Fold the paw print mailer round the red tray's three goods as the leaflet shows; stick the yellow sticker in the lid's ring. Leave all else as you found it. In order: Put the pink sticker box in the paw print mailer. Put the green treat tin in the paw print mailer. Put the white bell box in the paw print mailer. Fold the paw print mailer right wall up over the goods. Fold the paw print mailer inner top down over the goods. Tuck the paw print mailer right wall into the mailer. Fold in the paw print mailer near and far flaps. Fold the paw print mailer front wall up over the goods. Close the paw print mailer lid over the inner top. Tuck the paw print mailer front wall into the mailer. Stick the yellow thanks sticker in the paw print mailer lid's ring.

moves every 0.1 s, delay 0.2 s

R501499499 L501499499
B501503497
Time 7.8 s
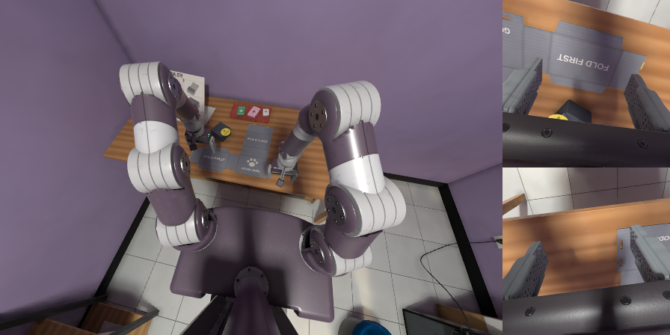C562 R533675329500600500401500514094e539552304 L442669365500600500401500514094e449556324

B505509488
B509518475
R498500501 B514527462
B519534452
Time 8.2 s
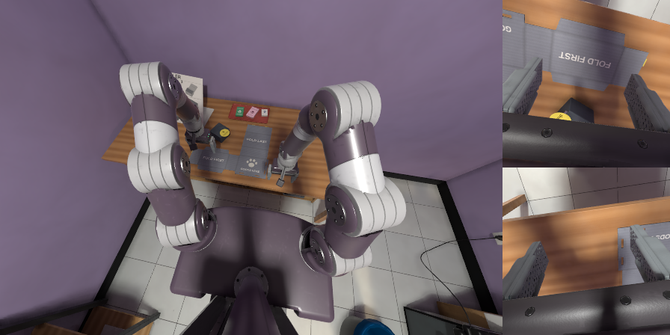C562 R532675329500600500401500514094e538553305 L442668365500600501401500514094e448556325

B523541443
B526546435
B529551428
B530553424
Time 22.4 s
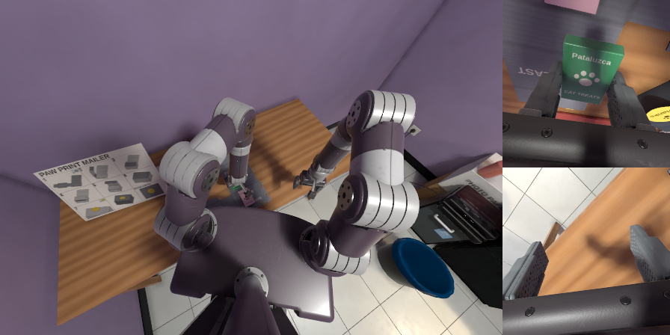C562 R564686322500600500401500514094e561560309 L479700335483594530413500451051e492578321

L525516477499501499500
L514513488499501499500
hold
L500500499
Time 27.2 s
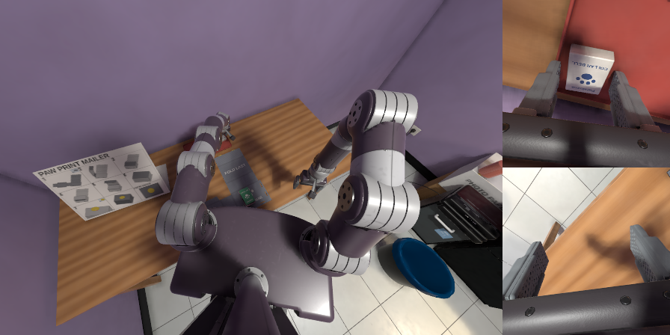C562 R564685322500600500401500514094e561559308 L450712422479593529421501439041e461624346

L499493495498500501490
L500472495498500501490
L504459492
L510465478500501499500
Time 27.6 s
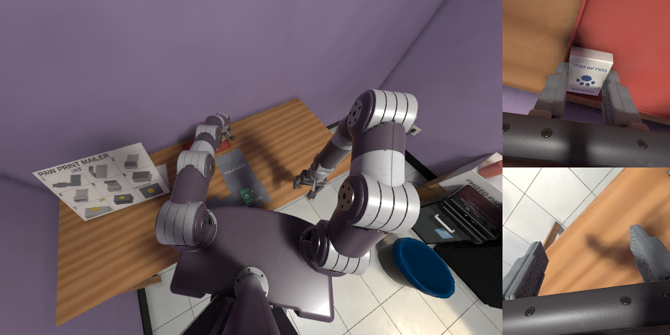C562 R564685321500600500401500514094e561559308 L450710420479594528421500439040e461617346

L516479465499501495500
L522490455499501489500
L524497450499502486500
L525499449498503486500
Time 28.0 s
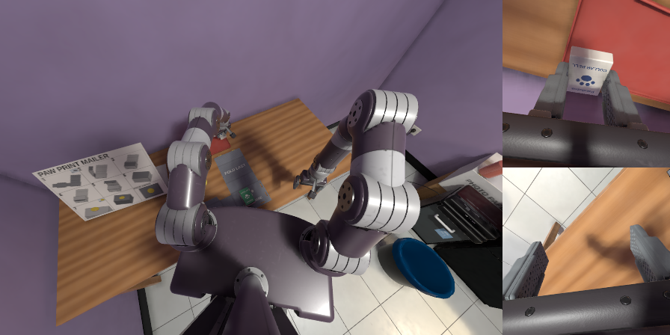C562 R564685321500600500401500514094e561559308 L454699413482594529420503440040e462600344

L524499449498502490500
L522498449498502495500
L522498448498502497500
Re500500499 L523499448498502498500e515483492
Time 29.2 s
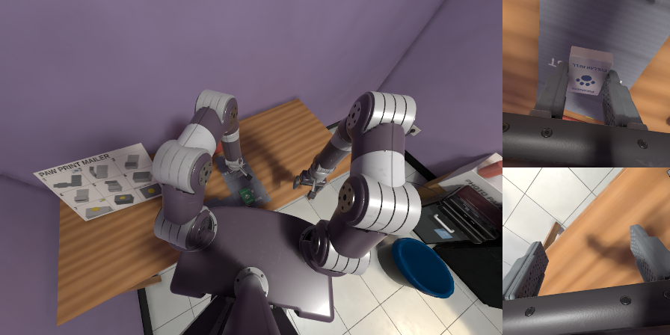C562 R564686322500600500401500514094e561560308 L484699349500597525416513447040e481575327

L516502454503502508500
L515508459501502503500
L511509470
L505505486
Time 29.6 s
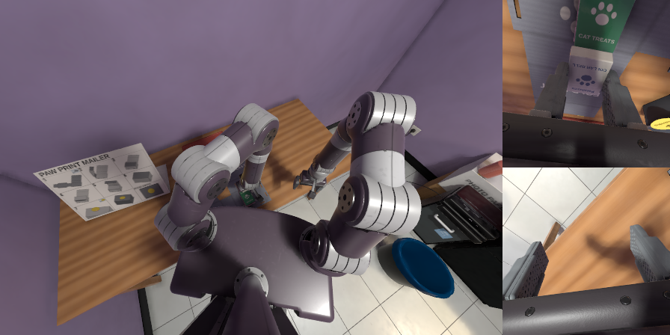C562 R563686322500600500401500514094e561560308 L492699329484594531413501451040e504577314

hold
L500500500500500500500
hold
hold
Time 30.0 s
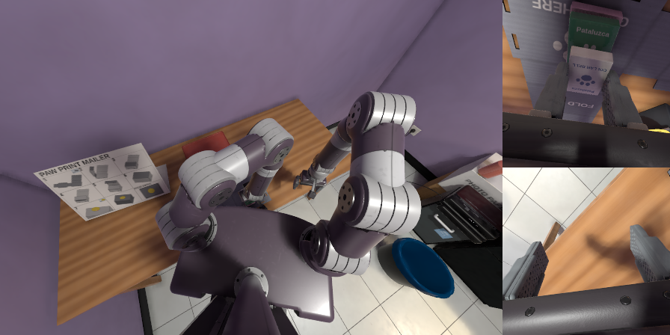C562 R563686322500600500401500514094e561560308 L495702321483594530412500452040e510580308

L499499499
hold
hold
L498499499
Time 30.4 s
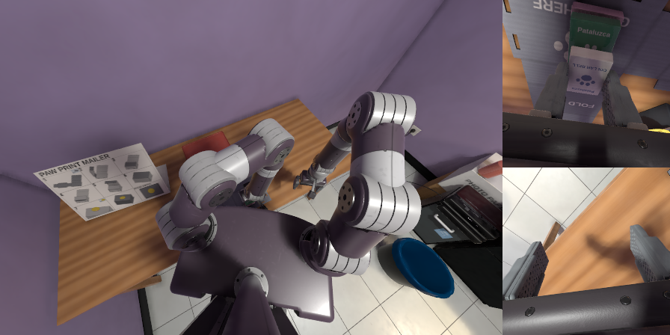C562 R563686322500600500401500514094e561560308 L495702321483594530412500452040e511580308

hold
hold
hold
Re501499505 L499514499e499500500
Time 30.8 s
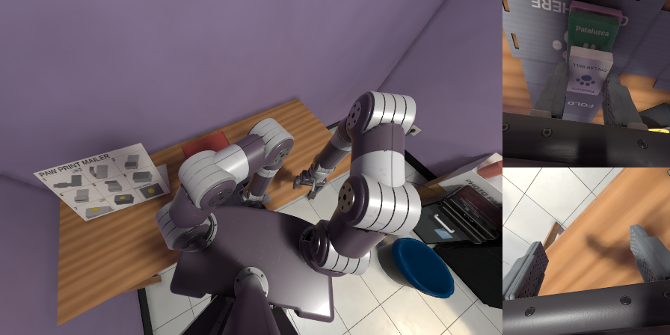C562 R563686322500600500401500514094e561560308 L495702321483594530412500452040e511579308

Re501499504 L499525498500500499514e508527506
L498518498500501499510
L499506498
hold
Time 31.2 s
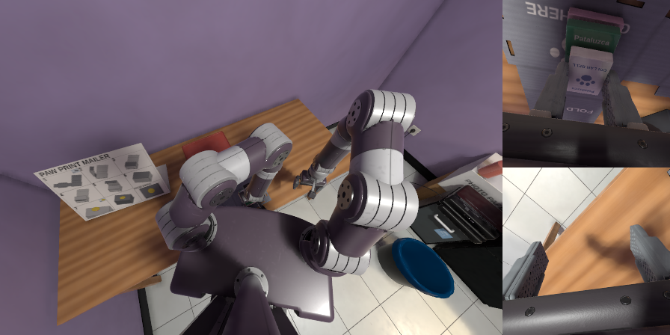C562 R564686322500600500401500514094e561560309 L494709321483594530412500452052e513587309

L499496499
L497479501
L494463504499502500508
L485468510496507500500
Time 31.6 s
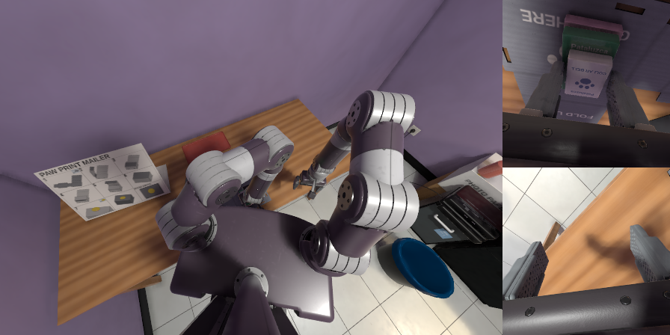C562 R563687322500600500401500514094e561560309 L494708321484594530412500453050e511584309

L475481516492513499508
L470489520491516498500
L468491520491516498507
L467491520491516499500
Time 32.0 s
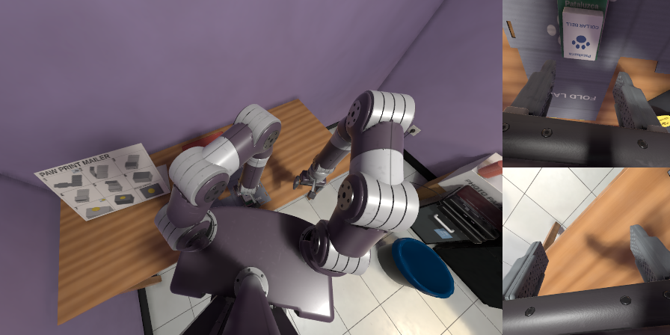C562 R563687322500600500401500514094e561560309 L486696327489596525406498465066e494571319

L467491520491516499508
L468491520491516498500
L468492520491516499507
L470492518492515499500
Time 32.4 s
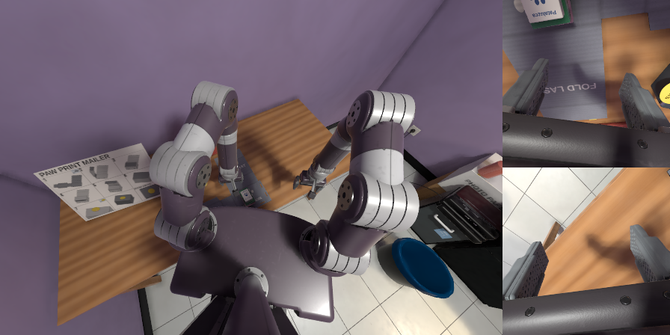C562 R564687322500600500401500514094e561560309 L472692335497599513401498490081e471566327

L475493517493513499500
L480495512495510499500
L489499504497505500500
hold
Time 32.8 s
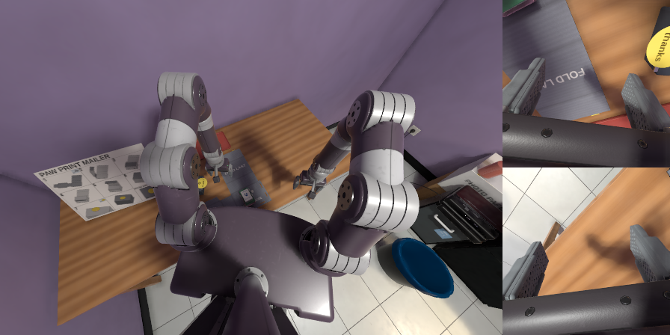C562 R564687322500600500401500514094e562560309 L460689344501600502401500512088e459563330

L500500498
hold
hold
B500499502
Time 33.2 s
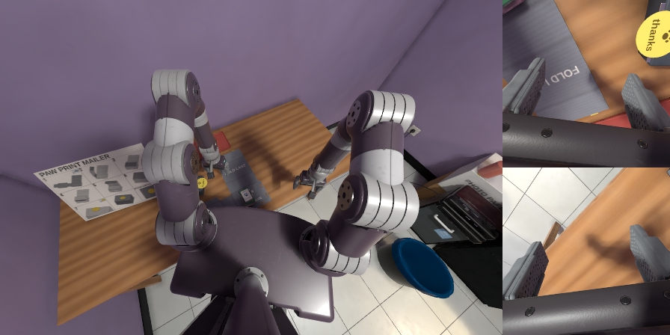C562 R564687322500600500401500514094e561560309 L458689344501600500401500514088e458564331

B500494509
B500487522
B500479535
B500472547
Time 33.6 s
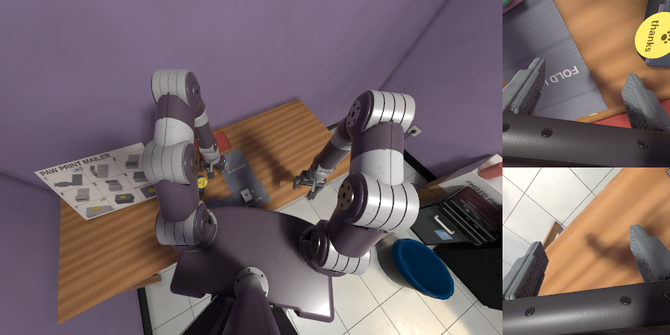C562 R564686322500600500401500514094e563560309 L459689344501600500401501514088e459564330

B500466557
B500462565
B500459571
B501456575
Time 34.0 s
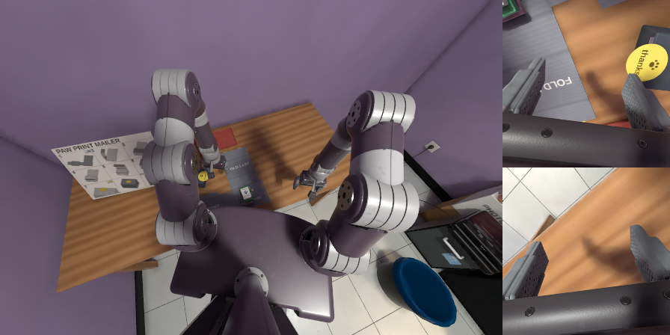C562 R564686322500600500401500514094e562560309 L458689344501600500401500514088e458564331

B501455575
B501457574
B501459570
B501462564
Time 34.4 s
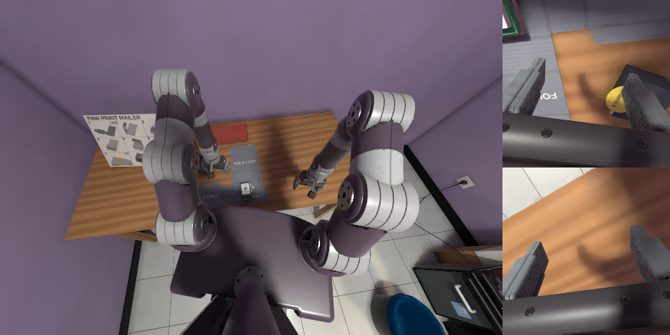C562 R564686322500600500401500514094e562560309 L458689344501600500401500514088e458564331

B500468555
B500474544
B500481533
B500489520
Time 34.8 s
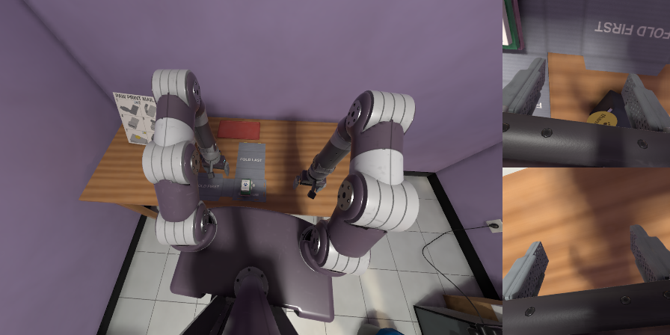C562 R563687322500600500401500514094e561560309 L458689344500600500401500514088e457564331

hold
hold
hold
hold
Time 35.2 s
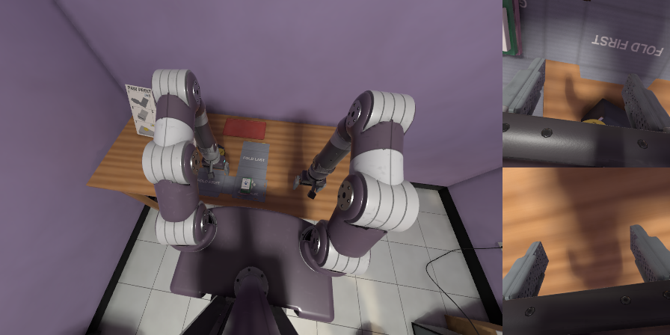C562 R563687322500600500401500514094e561560309 L458689344500600500401500514088e457564331

hold
hold
hold
Re498502492 Le500500501
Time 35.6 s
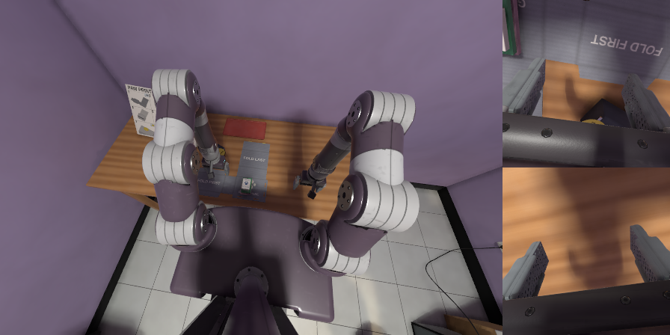C562 R564687322500600500401500514094e562560309 L458689344500600500401500514088e458564331

Re498503487 Le500500502
Re497503487 Le500500502
R495501500500500503485 L494502499
R485506503501500507500 L484508500
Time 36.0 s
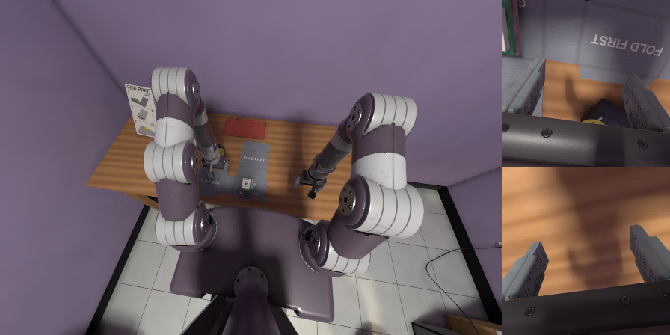C562 R564686322500600500401500514094e561560306 L458688344500600500401500514088e458563331

R477509505502500510500 L476512502500500499500
R472511506502500513484 L471515502
R467513507503500516500 L465518501
R462515509504500519485 L460520501500500499500
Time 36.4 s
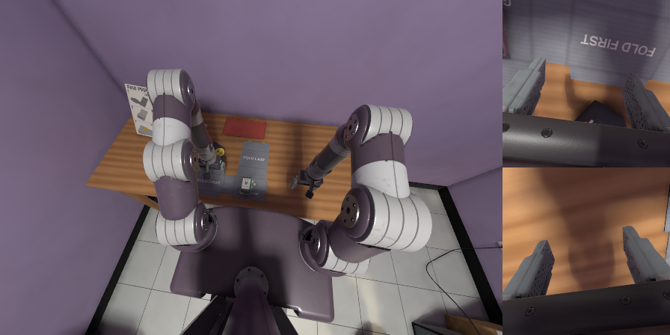C562 R557689323489599501402489514065e559566301 L451692345501600500401501514088e450567333

R460514509504500520500 L459521501
R460514509503500520485 L459522501500500499500
R461514509503500520500 L459522502
R461514509504500520484 L459522502500500499500
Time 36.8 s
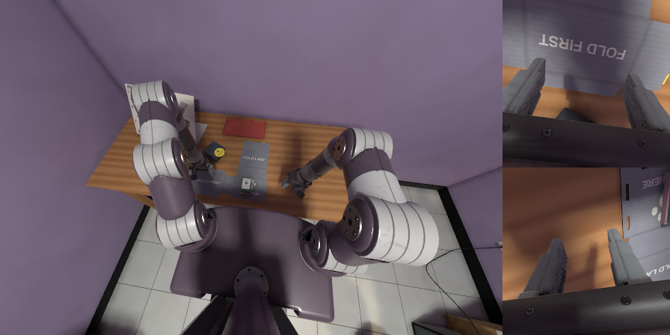C562 R542695327467594504407467514048e558576298 L436699346502600499401502514088e438574334

R462514508504501520500e500529523 L459521502
R462514508504501520489 L465518501
R463515509504501520500 L481510500
R463517507503500517495
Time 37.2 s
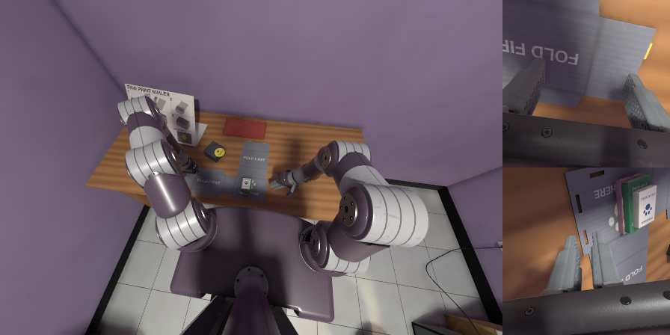C562 R526702331442581508420442512017e557589303 L418709348504600499401505514088e424585333

R463524506502500511500
R468525504
R483514501501501502500
hold
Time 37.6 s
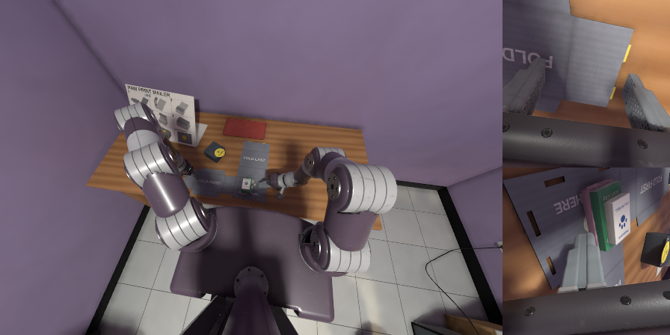C562 R509711334425566510435424509000e553606309 L413713348504600499401504514088e420589332

R501500499
hold
hold
R500499499
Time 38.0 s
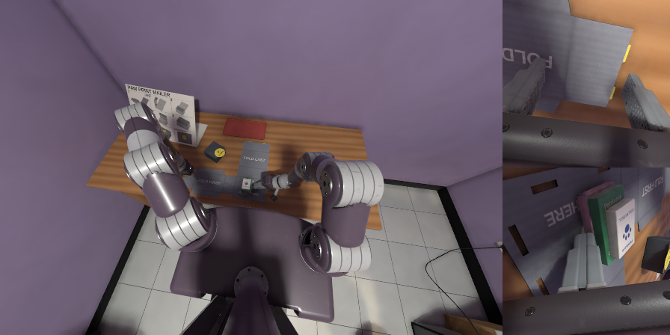C562 R504714335424564511437423509000e550611309 L413713347504600499401504514088e420589332

hold
hold
L502498499
hold
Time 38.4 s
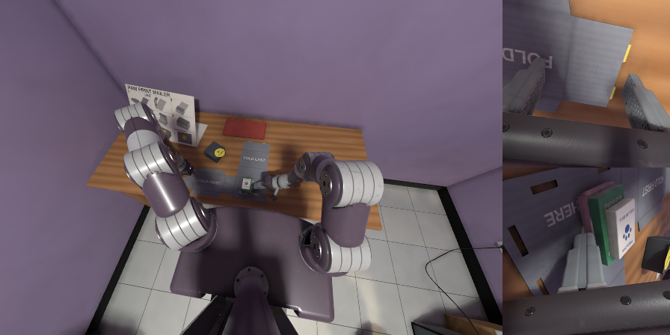C562 R504714335424564511436423509000e550611309 L413713347504600499401504514088e420589332

L501499499
hold
R501500499
R501505498 L499505499
R500510496 L498513500501499499500
R500509496 L498514500
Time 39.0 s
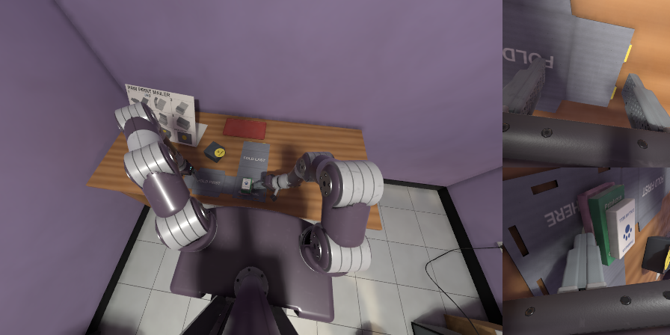C562 R504715335424564511436423509000e550611309 L413713347504600499401504514088e421589332

L500510499500500500500
L501505499
L501505499
L501504499
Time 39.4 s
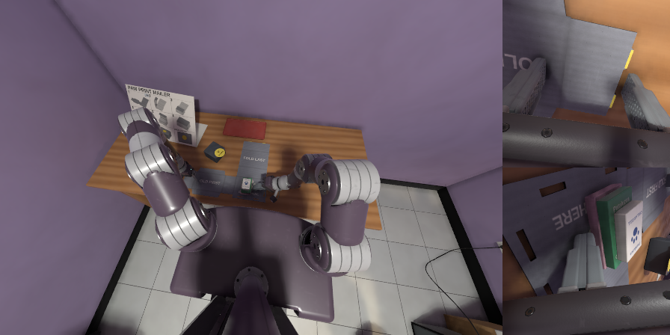C562 R504717335424563512437423509000e550614309 L412717348504600500401504514088e419594333

hold
hold
R500506498 L505503497
R500508498 L511502496499500499500
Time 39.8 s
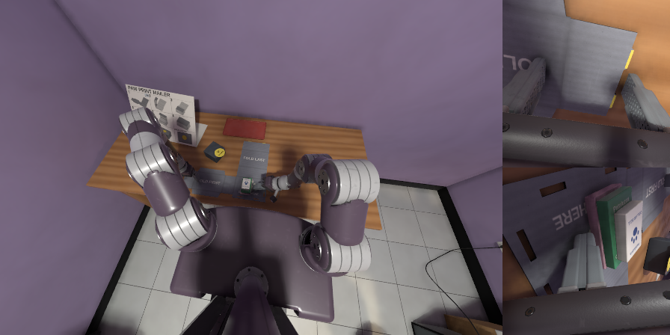C562 R504717335423563512437422508000e550614309 L412718348503600500401503514088e419594333

L515502495
L514502496
R500507498 L511502496499500499500
L510502496499500500500
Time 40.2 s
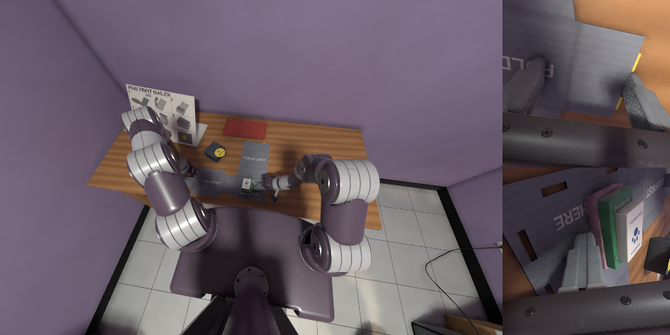C562 R505717335423563512437423509000e551614310 L415717348502600501401502514090e422593334

L509501495499500502500
L509500496499500503500
L510499497499500504500
L509498497500500507500
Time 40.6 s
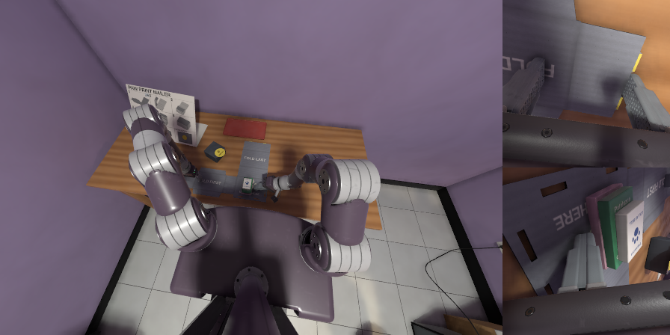C562 R506717335424563512437423509000e551614310 L416717348499600502401499513090e423592335

L510497496501500510500
L510497495501500510500
L510498495501500509500
L510498495500500508500e521504486
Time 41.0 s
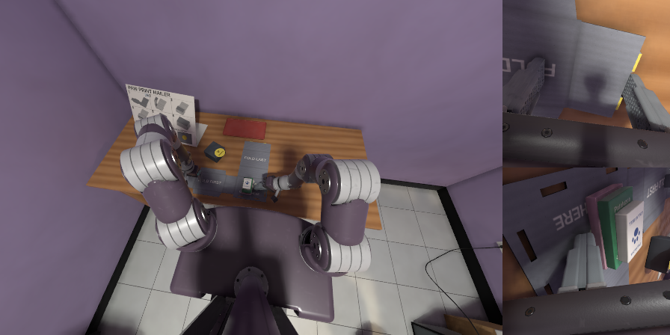C562 R506717335424564512437423509000e551614310 L416715348485599503402485513090e433593327

R496506498 L504500496500500504500e508501497
R496505498 L496503497499500498500e492500505
R496505498 L493505498498500493503
L493506499498500491500
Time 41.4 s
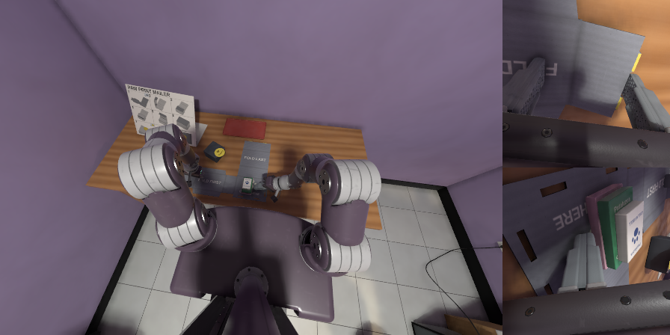C562 R505717335424563512437423509000e550614310 L416713348474596505405473513089e441595319

L493506500499500490500
R497505498 L495506501499500491500
L496505501498500492500
L497505501498500492500
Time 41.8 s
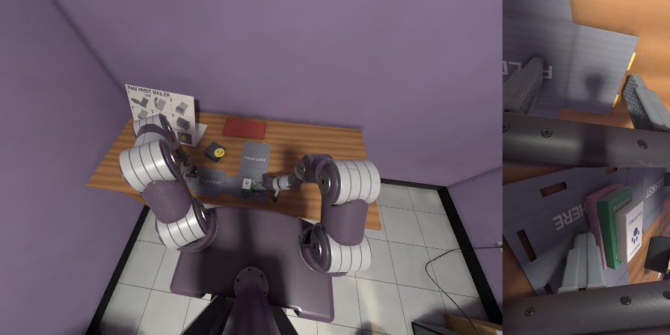C562 R505717335424563512437423509000e550614309 L414716347488599502402488514093e431593326

L500504500499500493497e483501512
L504503500e497502502
L508501500e506502501
L508499499501500504500
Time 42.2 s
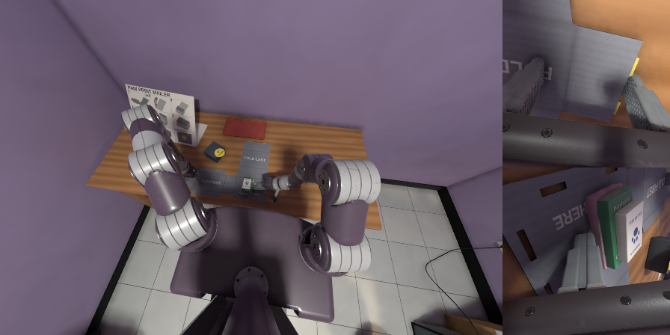C562 R505717334424564511437423509000e550614309 L415717347501600500401501514090e421592334

L508498498501500506497
L508497498501500509500
L509496496501500511500
L510496496501500512500
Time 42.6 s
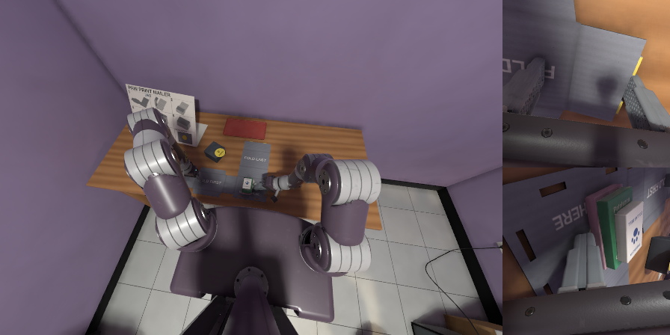C562 R505717335424564512437423509000e551614309 L416716348491600502401491514089e430593328

L511496495501500512500
L513497495501500512500e528505483
L516497494501500510500e524502490
L519497494501500506500e520499495
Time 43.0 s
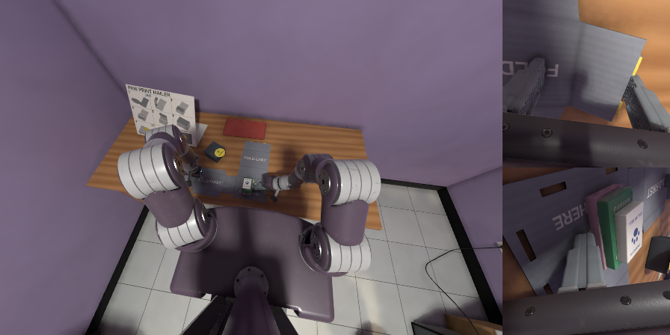C562 R505717335424564512437423509000e551613309 L418713348470595504406469513090e444596318

L523497493499500497500e509491503
L525497493498500489500
R497504498 L519498495498500489500
R497503498 L511499496499500494460
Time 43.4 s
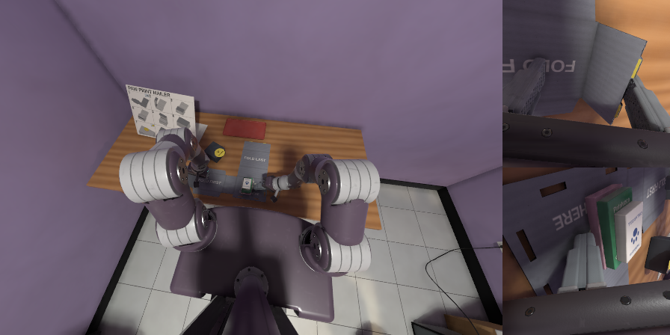C562 R504718335424563512437423509000e550615310 L425711346468595505406467513088e449593317

L502500498500500497460
L493501499500500499460
L488501500501500506464e501506498
L488501501502500513467
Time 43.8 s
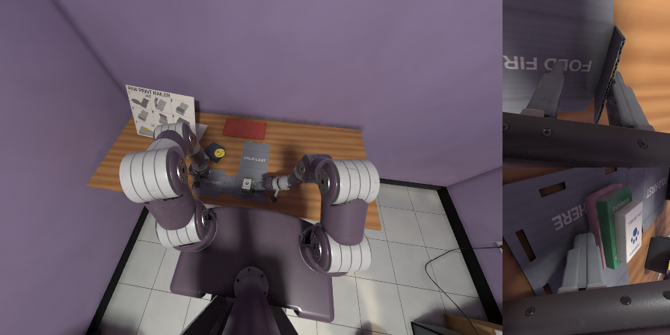C562 R504718335424564512437423509000e550614309 L426710346472596504405472514033e448591318

L492500501503500516500e515512495
L499503499502500514500
R498504498 L499503499501500508500
hold
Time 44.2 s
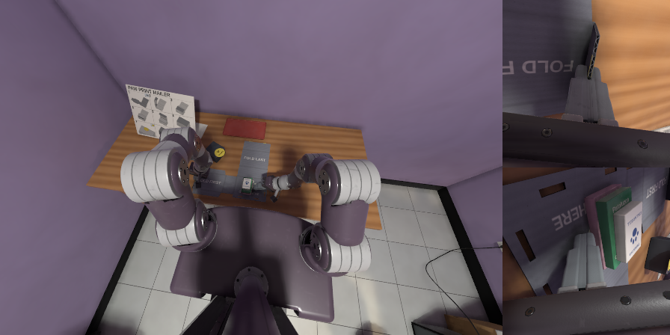C562 R504717335424564512437423509000e549613309 L423709346452588507413452512002e453595317

hold
hold
L502481500501500503500
L507460500501500505500
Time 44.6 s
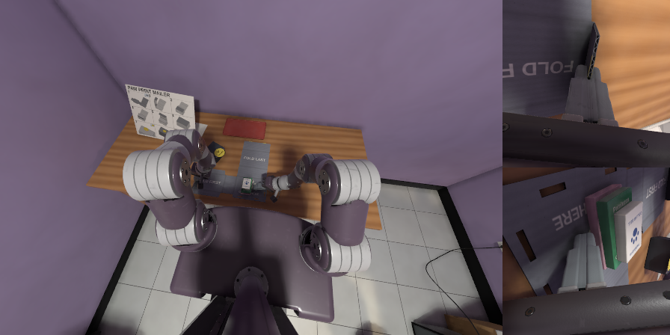C562 R504717335424564512437423509000e550614309 L423709346451587507414451512002e454595316

L512451500501500505500
L517452498501500505500
L522455497
L527458497500500501500
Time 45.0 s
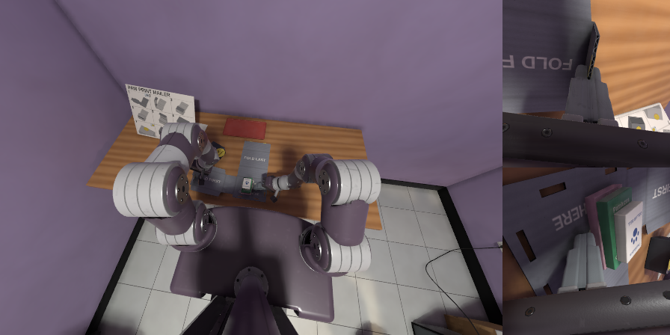C562 R505717335424564512437423509000e550614309 L428690346445583508418444512002e459581311

L532462497
L535466496
L539471495
L542475495
